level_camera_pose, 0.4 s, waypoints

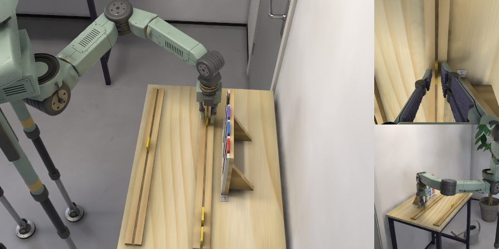R 72 1104 929, 0 100 0, 100 0 -6, 20. Base. Camera 1156, 0 78 63, 100 0 0
R518776482500600500600500494020 B500500500

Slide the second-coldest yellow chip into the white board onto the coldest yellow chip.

R518776482500600500600500494000
